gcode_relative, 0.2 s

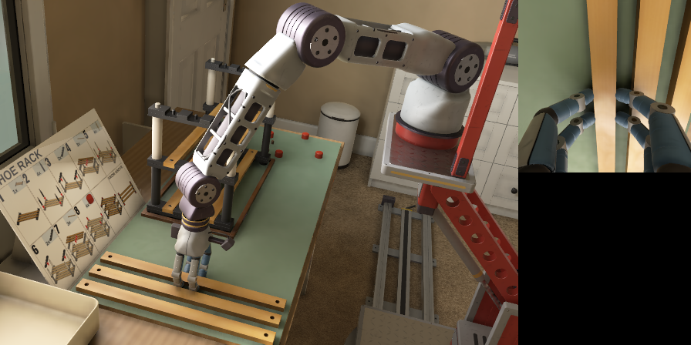R 636 443 27, 1 0 -100, 1 100 0, 26, tips 19 -21 147, 18 22 146, -18 22 146, -18 -21 147. Base. Camera 331 1356 855, 17 -86 -49, -96 -25 11

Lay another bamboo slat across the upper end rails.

G91 G1 X0.0 Y0.0 Z0.0 A0.0 B0.0 C0.0 S9.5
M100 (thumb) 0.0 10.8 -5.6
M100 (index) 0.0 -15.7 -8.5
M100 (middle) 0.0 -16.5 -8.6
M100 (ring) 0.0 15.7 -8.6
